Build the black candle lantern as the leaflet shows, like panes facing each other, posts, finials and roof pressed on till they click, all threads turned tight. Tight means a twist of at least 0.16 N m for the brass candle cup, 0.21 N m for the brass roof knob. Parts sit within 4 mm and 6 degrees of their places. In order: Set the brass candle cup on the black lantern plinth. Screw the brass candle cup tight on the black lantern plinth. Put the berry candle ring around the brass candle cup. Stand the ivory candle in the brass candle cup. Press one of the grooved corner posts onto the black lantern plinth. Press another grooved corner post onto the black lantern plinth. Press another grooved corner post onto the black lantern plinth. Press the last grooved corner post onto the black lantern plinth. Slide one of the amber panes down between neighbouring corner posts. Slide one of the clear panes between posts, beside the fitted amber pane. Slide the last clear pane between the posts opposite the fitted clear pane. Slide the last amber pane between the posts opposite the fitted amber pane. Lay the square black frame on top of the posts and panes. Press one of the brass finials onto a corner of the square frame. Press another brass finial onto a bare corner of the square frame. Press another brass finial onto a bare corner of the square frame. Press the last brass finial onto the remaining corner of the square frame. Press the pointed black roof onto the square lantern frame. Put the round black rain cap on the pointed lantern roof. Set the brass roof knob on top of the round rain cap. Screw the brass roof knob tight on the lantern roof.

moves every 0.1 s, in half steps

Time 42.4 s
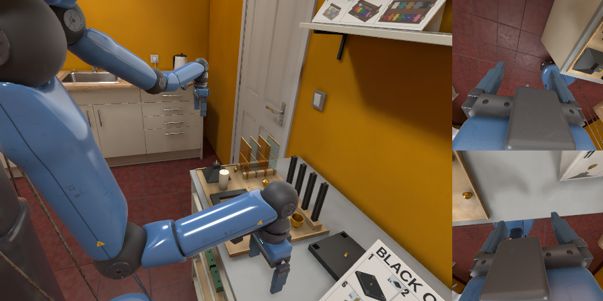C529 R529638349500600500540500408094e454596327 L469613557500600500540500408094e431558487

R500500500500500500468
R500492500 L503504495
R500480500 L507512486
R500482500 L512524470503500499500
R500494500 L519536453504498497500
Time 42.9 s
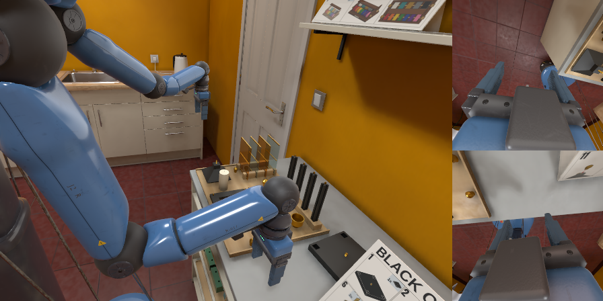C529 R529635349500600500540500408070e455596327 L471616554500600501540501408094e431562484

R498502499 L520546436
L520552423504498497500
L518552413504498497500
L513550410504498497500
L508546408502498496500
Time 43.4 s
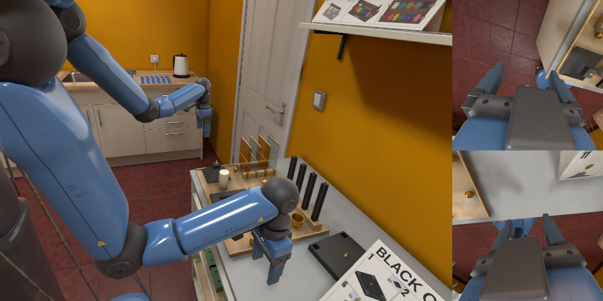C529 R529636349500600500540500408062e455596327 L476631530503600505542503409094e427579466

L502542405503498495500
L496536404503496495500
L490532403502496496500
L484526401502498496500
L478520400502498496500
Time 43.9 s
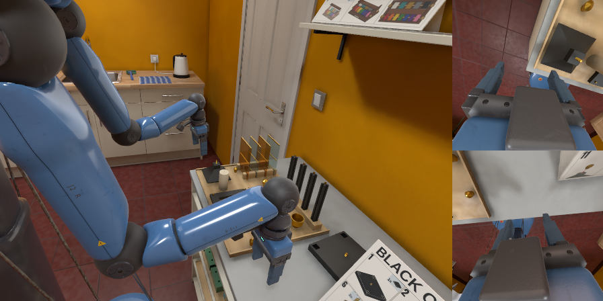C529 R529636349500600500540500408062e455596327 L474639506506600507544504411094e416592444

L473514402503498495500
L466508403501498494500
L460502404500498496500
R500498500 L457496407500498496500
L454490408500498496500
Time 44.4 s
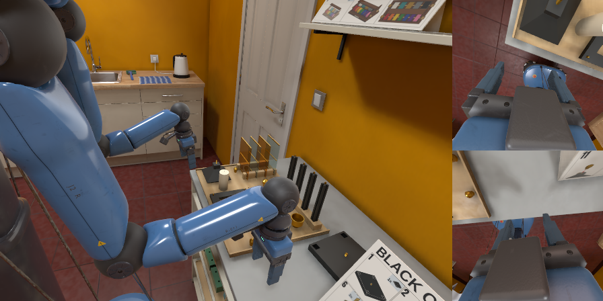C529 R529635349500600500540500408062e455596327 L463640476512599510547503412094e397598424

L450484411500498496500
L446476415501498494500
L443470421499498493500
L445470430498498495500
L451470440
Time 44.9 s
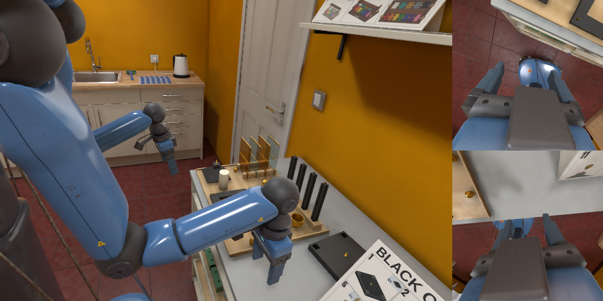C529 R529635349500600500540500408062e455596327 L448633455517598511549501413094e374595409

L463474457499500497500
L476482472499500497500
L487490485
hold
L498500499
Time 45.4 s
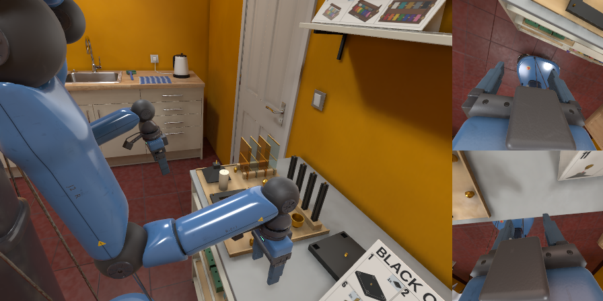C529 R529635349500600500540500408062e455596327 L444629449518598510549500413094e365592405

hold
hold
B502501504
B506504515
B511508529
B517512543
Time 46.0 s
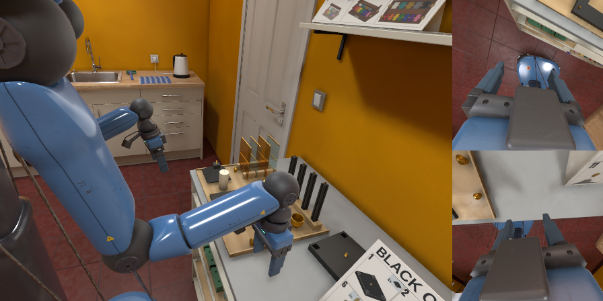C529 R531635356500600501544500410062e458596333 L441629453517598512553501415094e365592406

B522515554
B525518563
B526520569
B527521571
B526520570
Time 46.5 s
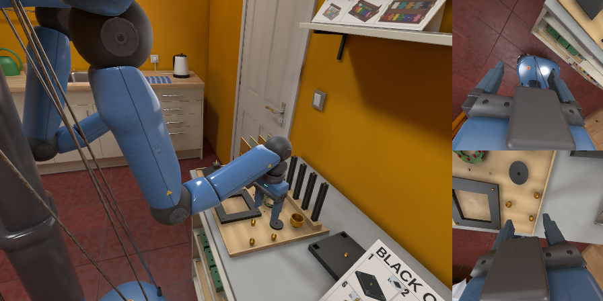C529 R537636400500600500562500422062e471596363 L428629474514598514570500428094e364592412

B525519567
L499498499 B522517560
B519514549
B514510537
B509506523
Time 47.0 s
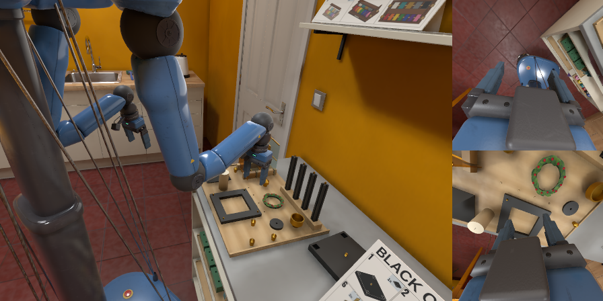C529 R532636444500600500578500437062e476596391 L409629493511598517584500446094e361592417

hold
hold
hold
hold
hold
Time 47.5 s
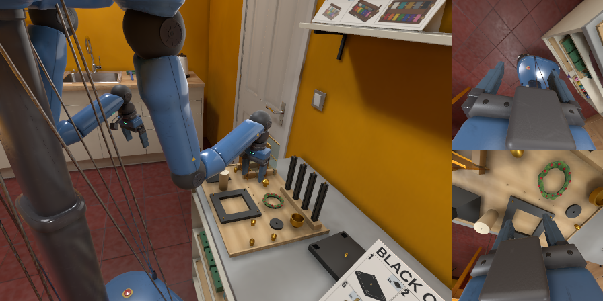C529 R531635448500600500580500440062e476596393 L407629493510598518585500448094e360592417

hold
hold
hold
hold
hold
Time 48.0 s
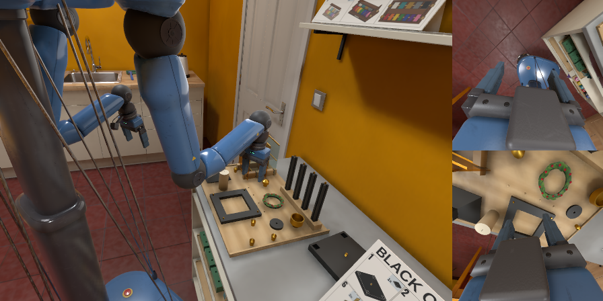C529 R531635449500600500580500440062e476596393 L407629494510598518585500448094e360592417

E490495
E466482
E439468
E425461
E434465
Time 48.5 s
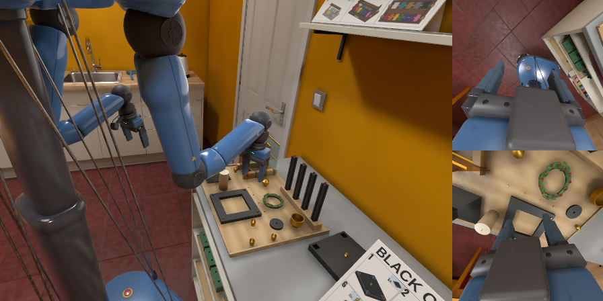C529 R531635449500600500580500440062e476596393 L407629494510598518585500448094e360592417

hold
hold
hold
hold
hold
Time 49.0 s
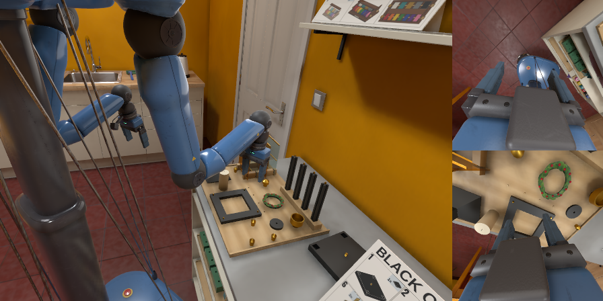C529 R531635448500600500580500440062e476596393 L407629494510598518585500448094e360592417

hold
hold
R508494496
R521490491
R541496480500502500500
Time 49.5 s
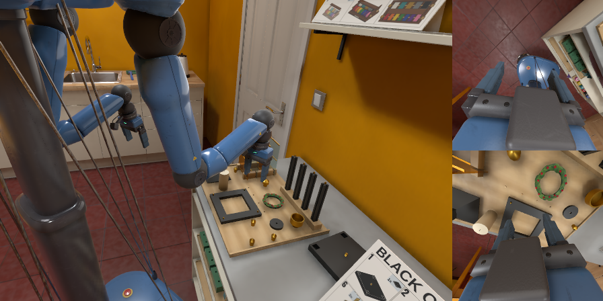C529 R534634447500600500580500439062e477596394 L407629494510598518585500448094e360592417

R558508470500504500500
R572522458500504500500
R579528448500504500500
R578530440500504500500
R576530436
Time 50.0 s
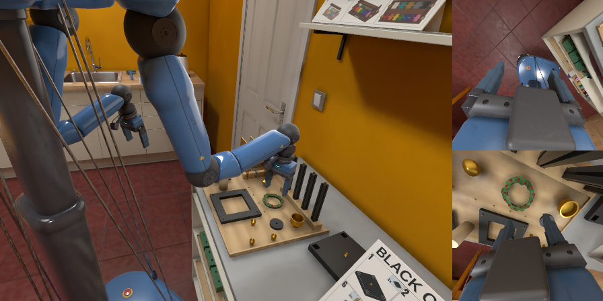C529 R554641434499600500577501437062e486594394 L407629494510598518585500448094e360592417

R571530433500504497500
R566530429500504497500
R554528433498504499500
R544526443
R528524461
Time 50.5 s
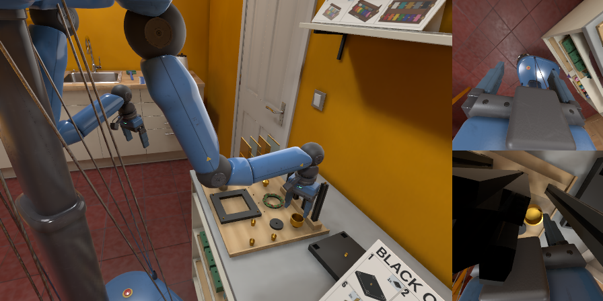C529 R570649416499600500575501434062e494592391 L407629494510598518585500448094e360592417

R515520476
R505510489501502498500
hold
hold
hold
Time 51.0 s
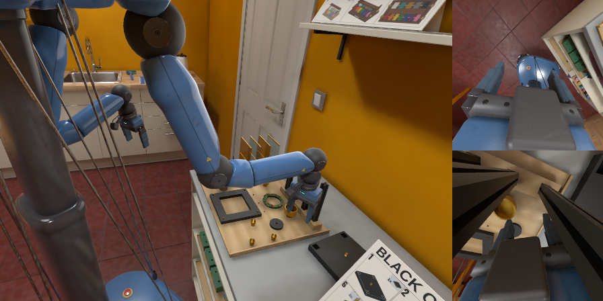C529 R571651414500600501575500434062e494592390 L407629494510598518585500448094e360592417

R500490507500496500494
R498482513500492500500
R496484526498484499500
R491490540498476499500
R489498546500474500500
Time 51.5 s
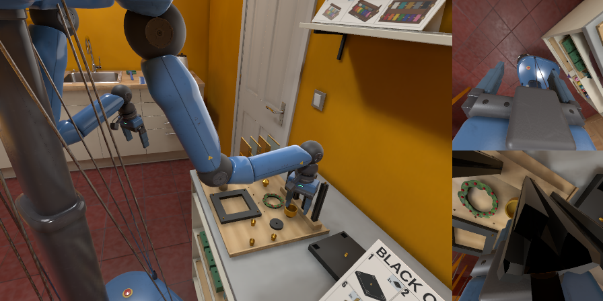C529 R569648421501600500584500445056e495592392 L407629494510598518585500448094e360592417

R488506543500476500500
R492514531500482500500
R496516516502490501500
R497510508502496501500
R499504502500498500500
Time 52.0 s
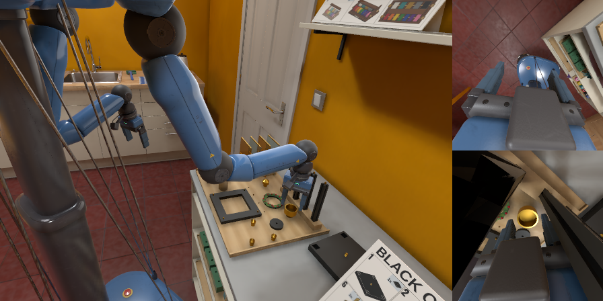C529 R568651427500600500590500455056e495591394 L407629494510598518585500448094e360592417

hold
R500498500
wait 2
R500508500
R500518500
R498528499
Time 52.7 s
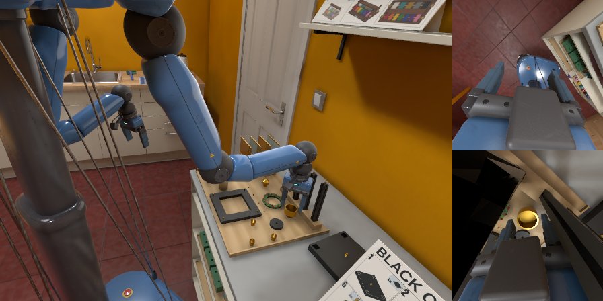C529 R568653427500600500590500456056e495591394 L407629494510598518585500448094e360592417

R498532499
R500528500
R500520500
R500510500
R500504500
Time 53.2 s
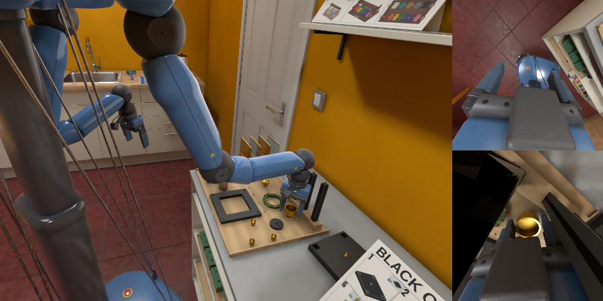C529 R568660427500600500590500456056e495591395 L407629494510598518585500448094e360592417

hold
R500498500500500500460
R500498500500500500460
R500500500500500500460
hold
R500498500500500500460
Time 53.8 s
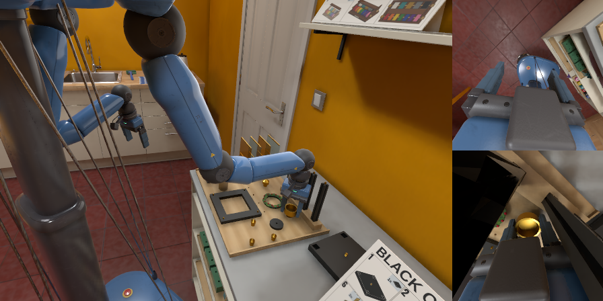C529 R568660427500600500590500456047e495591395 L407629494510598518585500448094e360592417

R500498500500500500490
R500500500500500500490
R500500500500500500490
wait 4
R500488500
R500474497
R497458483500494500500
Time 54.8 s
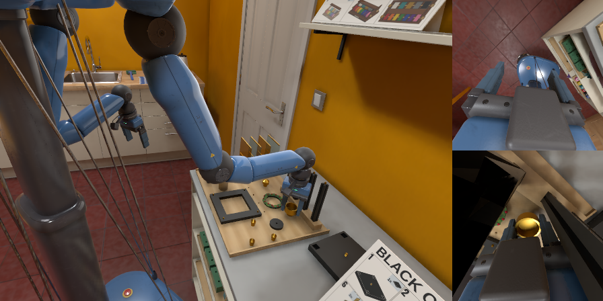C529 R568658427500600500590500456047e495591394 L407629494510598518585500448094e360592417

R493446465500488500500
R485446442500482500500
R479450423500478500500
R476460416499472502500
R482468418499468502500
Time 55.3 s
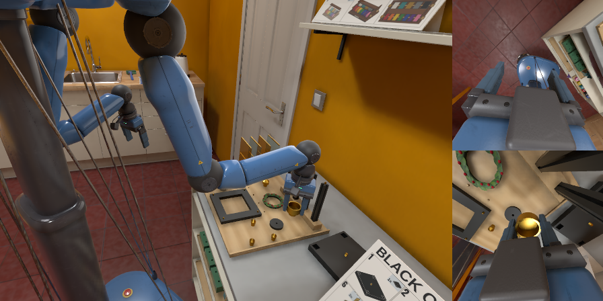C529 R564644413500600501595500470047e488594388 L407629494510598518585500448094e360592417

R503482428500468500500
R526494440500468500500
R551504450497466500500
R570512457498466499500
R581518462500466500500
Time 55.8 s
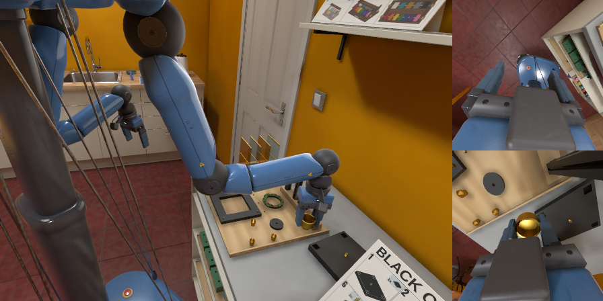C529 R571642396500600500600500502047e494592384 L407629494511598518585500448094e360592417

R587518464500468500500
R591514462500468497500
R589512463500468497500
R575510465500472497500
R561508467500476497500
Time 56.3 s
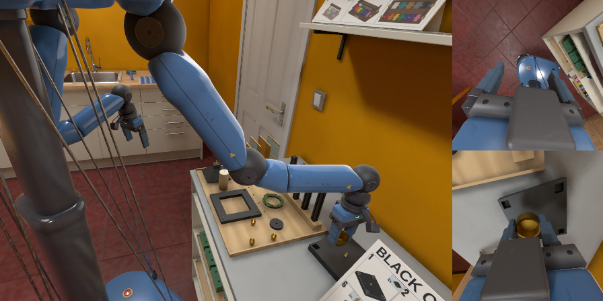C529 R596647385499600500594500535047e517581382 L407629494510598518585500448094e360592417

R539508476501484498500
R521510488500492500500
R508506496498496499500
hold
hold
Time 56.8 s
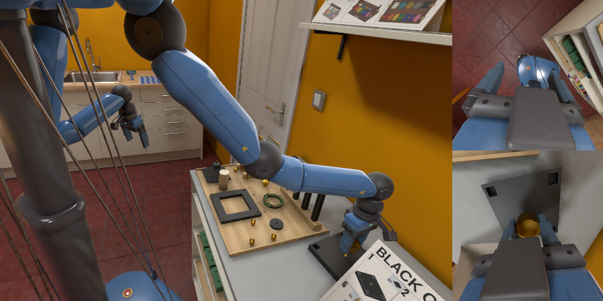C529 R602650381500600500591500543047e523575381 L407629494510598518585500448094e360592417

hold
hold
hold
R500510500
R498522499
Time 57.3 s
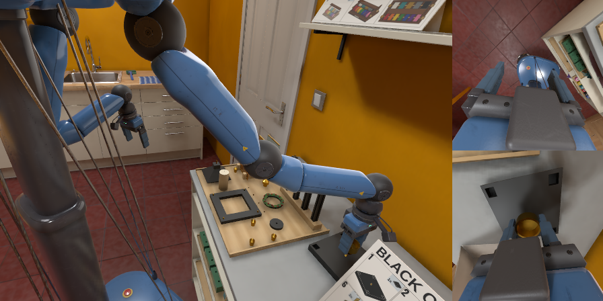C529 R602651381500600500591500542047e524575381 L407629494510598518585500448094e360592417

R498524499
R500518500
R500510500
hold
hold
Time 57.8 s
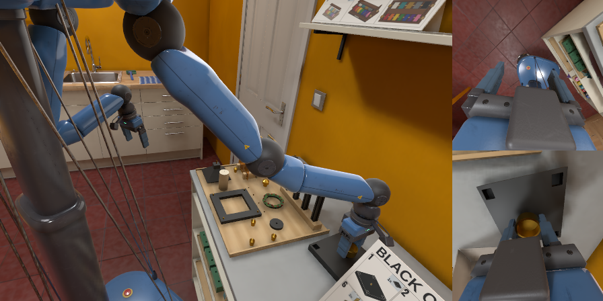C529 R602655381500600500591500542047e525574380 L407629494511598518585500448094e360592417

hold
R502502501500546500506
R502502501500590500500
R502502501500606500500
R502502501500608500500
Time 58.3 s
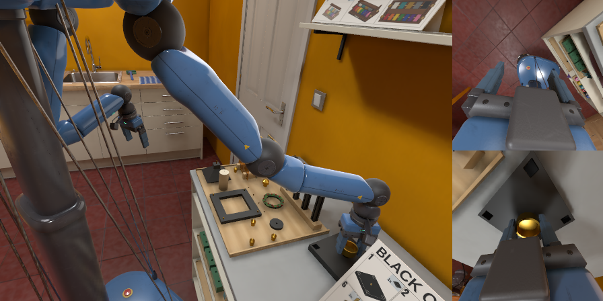C529 R602655381500600500599500490047e525574381 L407629494511598518585500448094e360592417

R500502500500608500500
R500502500500608500500
R502502501500608500500
R502502501500608500500
R502502501500608500500
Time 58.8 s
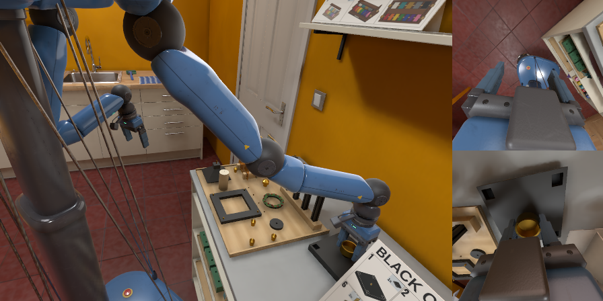C529 R602655381500600500533500406048e525574381 L407629494511598518585500448094e360592417

R502502501500608500500
R502502501500608500500
R502502501500608500500
R502502501500606500500
R502502501500606500500
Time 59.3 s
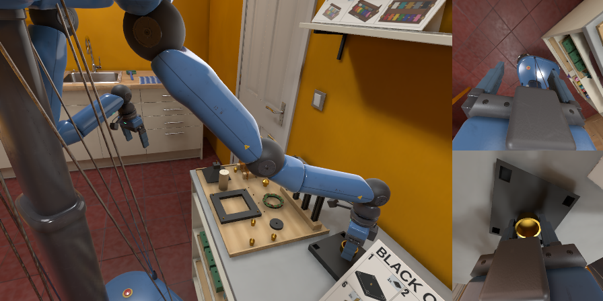C529 R602655381500600500436500423048e525574381 L407629494511598518585500448094e360592417

R502502501500608500500
R502502501500608500500
R502502501500608500500
R502502501500608500500
R502502501500606500500
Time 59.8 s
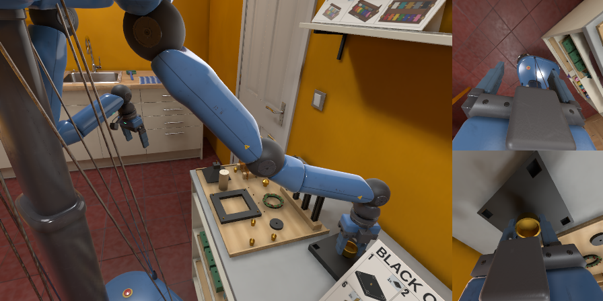C529 R602655381500600500401500515048e525574381 L407629494511598518585500448094e360592417

R502502501500606500500
R502502501500608500500
R502502501500608500500
R502502501500608500500
R502502501500600500500
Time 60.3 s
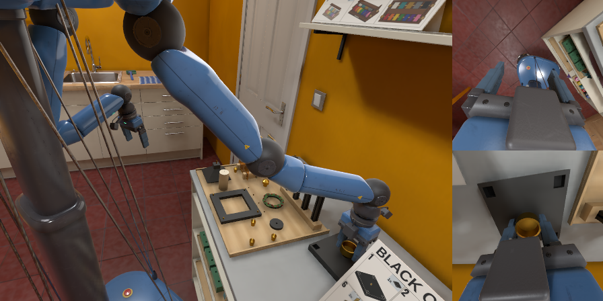C529 R602655381500600500462500592048e525574381 L407629494511598518585500448094e360592417

R502502501501562498500
hold
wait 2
R502502501500500500510
R502502501500500500509
hold
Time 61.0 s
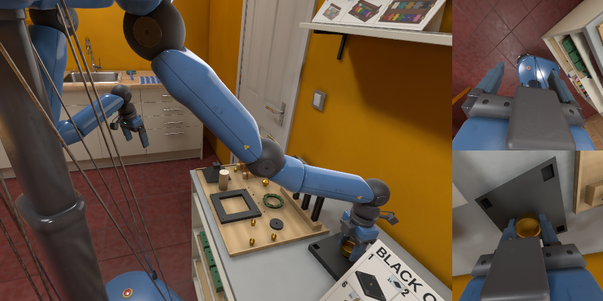C529 R602655381500600500479500598048e525574381 L407629494511598518585500448094e360592417

hold
hold
hold
R500500500500476500500
R498498499500434500500
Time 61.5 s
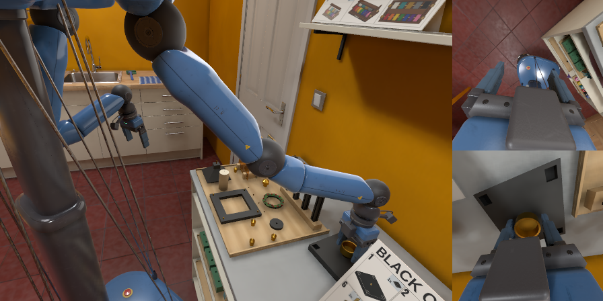C529 R602655381500600500465500594057e525574381 L407629494510598518585500448094e360592417

R498498499500406500500
R500500500500400500500
R500500500500400500500
R500500500500398500500
R500500500500398500500
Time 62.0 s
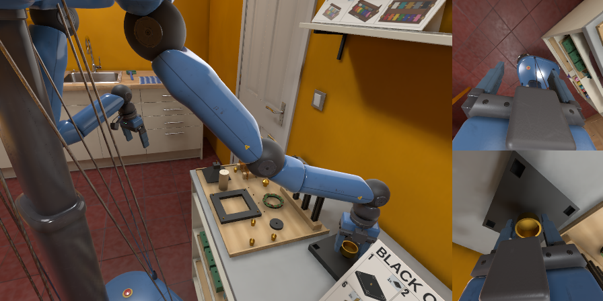C529 R602655381500600500406500534057e525574381 L407629494510598518585500448094e360592417

R500498500500398500500
R500498500500398500500
R500500500500398500500
R500500500500398500500
R500500500500398500500
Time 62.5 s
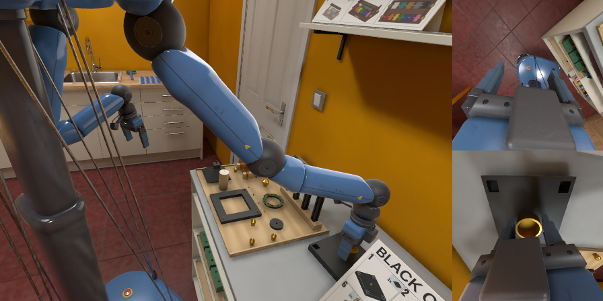C529 R602655381500600500426500433057e525574381 L407629494510598518585500448094e360592417

R500500500500398500500
R500500500500398500500
R498498499500400500500
R498498499500400500500
R500500500500398500500
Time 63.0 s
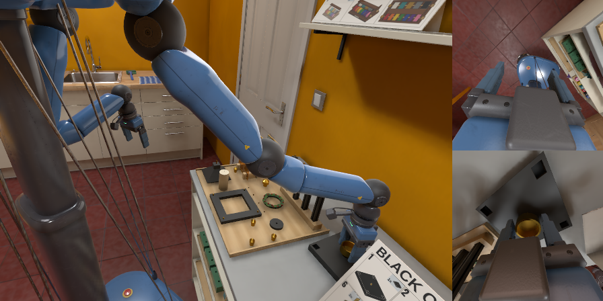C529 R602655381500600500513500401057e525574380 L407629494510598518585500448094e360592417

R500500500500398500500
R500500500500398500500
R500500500500398500500
R500498500500398500500
R500498500500398500500
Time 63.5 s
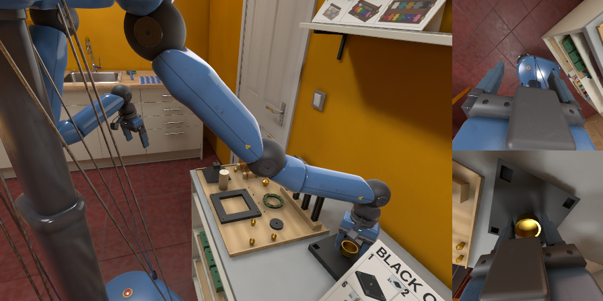C529 R602655381500600500585500447057e525573380 L407629494510598518585500448094e360592417

R500500500501398498500
R500500500501398498500
R498500499498398499500
R500498500498398499500
R499500502500398500500
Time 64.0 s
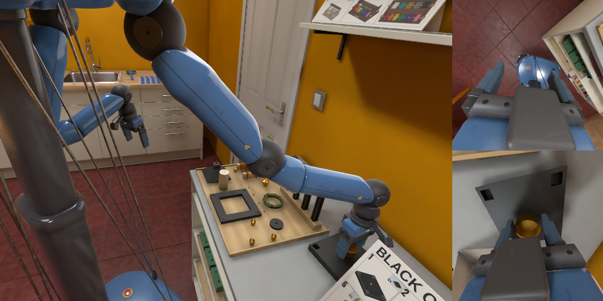C529 R602655381500600500587500550057e525574380 L407629494510598518585500448094e360592417

R500500500500398500500
R500500500500398500500
R500498500500398500500
R500498500500422500500
R500500500501464498500
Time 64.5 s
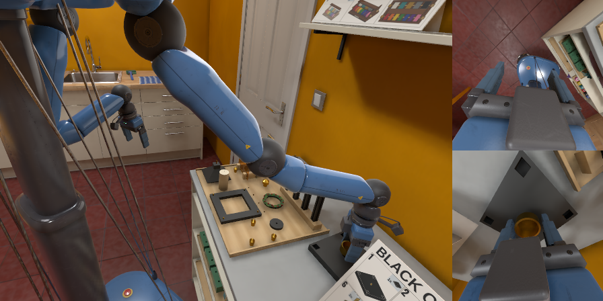C529 R602655381500600500522500598057e525573381 L407629494510598518585500448094e360592417

hold
R498500499500500500500
R500498500500500500496
hold
R500500500
hold
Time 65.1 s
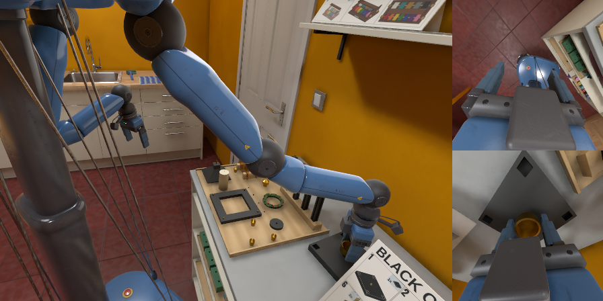C529 R602655381500600501520499598053e525574380 L407629494510598518585500448094e360592417

R500500500500500500496
R500498500500500500496
R500498500500500500496
hold
R500500500500500500496
hold
R500500500500524500500
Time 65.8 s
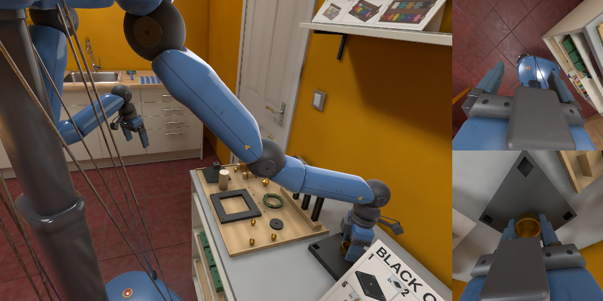C529 R602655381500600501520499598048e525574380 L407629494510598518585500448094e360592417

R499500502500566500500
R499500502500592500500
R499500502499600502500
R500500503499602502500
R500500503500602500500
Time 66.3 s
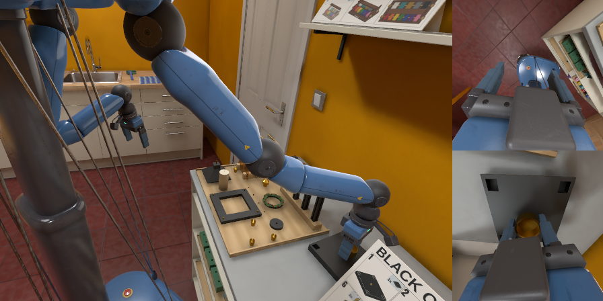C529 R602655381500600500585500553048e525574380 L407629494510598518585500448094e360592417

R500500503502602501500
R500500503502602501500
R502500504500602500500
R502500504500602500500
R502500504502602501500
